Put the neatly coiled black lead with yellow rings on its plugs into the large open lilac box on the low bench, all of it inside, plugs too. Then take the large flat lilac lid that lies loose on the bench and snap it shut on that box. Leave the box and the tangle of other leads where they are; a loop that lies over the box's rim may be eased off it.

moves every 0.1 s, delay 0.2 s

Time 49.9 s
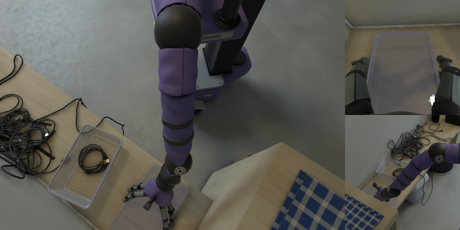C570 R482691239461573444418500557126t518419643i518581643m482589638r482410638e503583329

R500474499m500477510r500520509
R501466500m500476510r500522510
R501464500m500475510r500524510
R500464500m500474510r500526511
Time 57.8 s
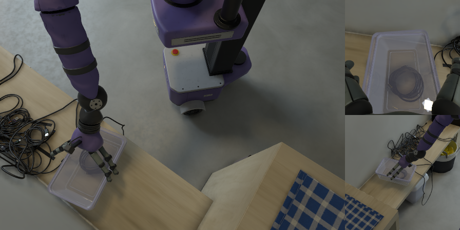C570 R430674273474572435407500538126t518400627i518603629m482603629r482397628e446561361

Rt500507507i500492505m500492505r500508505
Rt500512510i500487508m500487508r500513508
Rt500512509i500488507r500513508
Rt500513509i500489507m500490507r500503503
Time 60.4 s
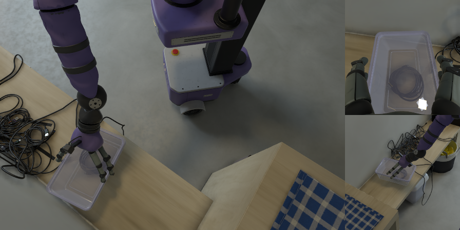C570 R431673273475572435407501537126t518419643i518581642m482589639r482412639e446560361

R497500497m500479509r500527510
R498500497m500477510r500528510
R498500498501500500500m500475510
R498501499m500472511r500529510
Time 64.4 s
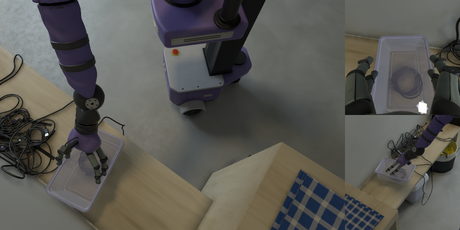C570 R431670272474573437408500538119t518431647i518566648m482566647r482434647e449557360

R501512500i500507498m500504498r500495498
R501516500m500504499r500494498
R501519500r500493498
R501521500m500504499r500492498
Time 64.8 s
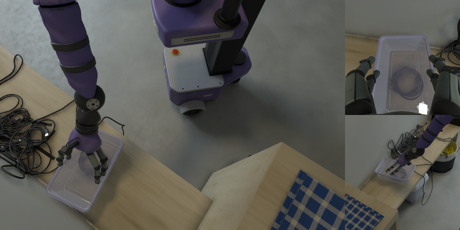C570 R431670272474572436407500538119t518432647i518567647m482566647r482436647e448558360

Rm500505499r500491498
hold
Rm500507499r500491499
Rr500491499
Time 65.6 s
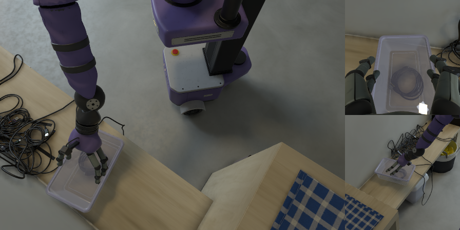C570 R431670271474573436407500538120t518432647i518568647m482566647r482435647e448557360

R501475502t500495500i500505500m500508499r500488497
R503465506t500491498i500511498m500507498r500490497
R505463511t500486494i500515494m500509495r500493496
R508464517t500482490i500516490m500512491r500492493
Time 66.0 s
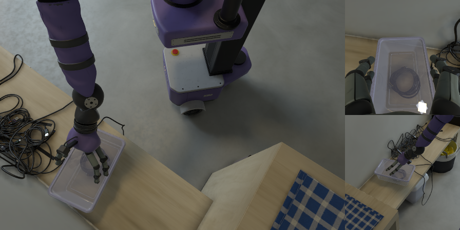C570 R431665272474573437407500538123t518431647i518569647m482575646r482422644e450553361

R510467521t500483489i500516489m500514490r500489491
R509469522t500489492m500511492r500491493
R508474518
R506481513
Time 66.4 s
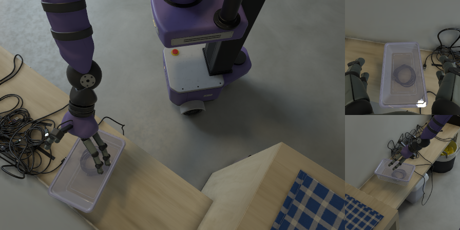C570 R434648280474573436407500538126t518409636i518590637m482590637r482409636e455534371

R504489508
R501495503
R501499499
hold
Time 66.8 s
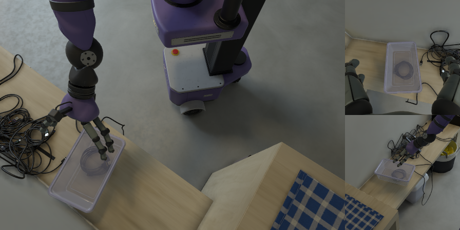C570 R436641286474573437408500538126t518406633i518593634m482593634r482406634e458529376

hold
hold
hold
hold
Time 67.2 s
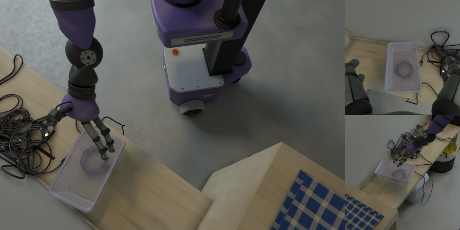C570 R436640285474573437407500538126t518406633i518594634m482593634r482406634e458529375

R499501501
R499501502
hold
R501499500
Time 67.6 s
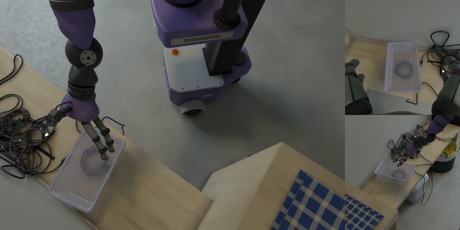C570 R436641286474573437407500538126t518406633i518594634m482593634r482406634e458529375

hold
hold
R498500501
R498500501
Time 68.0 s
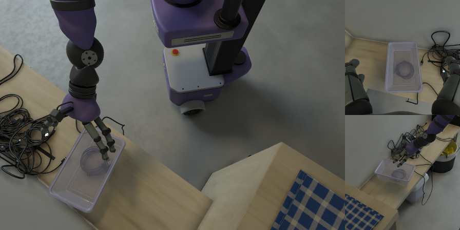C570 R437641285474573437407500538126t518406633i518594634m482593634r482406634e458529375

hold
hold
hold
hold
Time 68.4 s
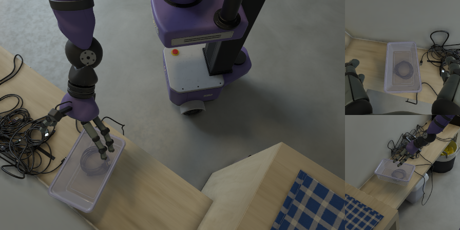C570 R436641286474573437408500538126t518406633i518594634m482593634r482406634e458529376

R501500500
hold
hold
R501500500
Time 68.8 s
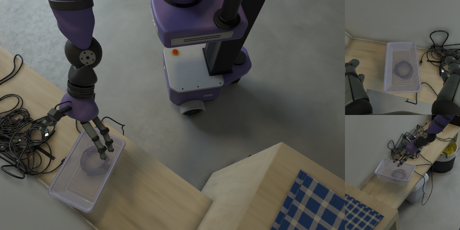C570 R436641286474573437408500538126t518406633i518594634m482593634r482406634e458529376

R502499499500500500500
hold
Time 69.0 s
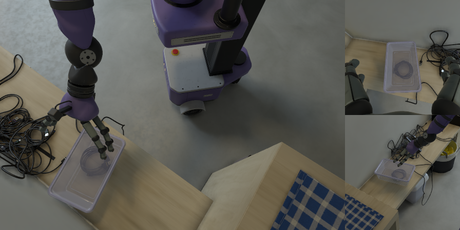C570 R436641286474573437408500538126t518406633i518594634m482593634r482406634e458529376

hold
hold
R500500500
hold
hold
R499500501
hold
R502499500
R500500500
R498500501
hold
hold
hold
R500500500
done
